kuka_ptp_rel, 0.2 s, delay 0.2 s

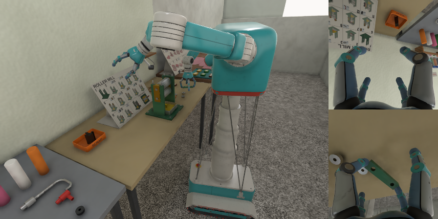R joints 43 79 -79 124 -118 61 48, 299 -362 50, 1 1 -100, -97 -23 -1, 83, tips 0 -49 123, 76 0 122, 0 48 123, -78 0 121. L joints 97 67 -85 121 -128 75 -135, 546 237 381, 77 10 -63, -53 66 -54, 96, tips 0 55 123, 55 0 123, 0 -55 123, -55 0 123. Torso joints 490. Base. Camera 152 1015 619, 22 -84 -49, -97 -22 -6

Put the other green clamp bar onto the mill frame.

R: PTP_REL {A1 6.48, A2 -0.62, A3 1.78, A4 3.49, A5 5.71, A6 5.34, A7 6.11}
R: GRIP(68.4)
L: PTP_REL {A1 0.17, A2 0.05, A3 0.08, A4 0.00, A5 0.21, A6 0.07, A7 -0.11}
L: GRIP(96.5)
SET_torso({t1 -1.3})
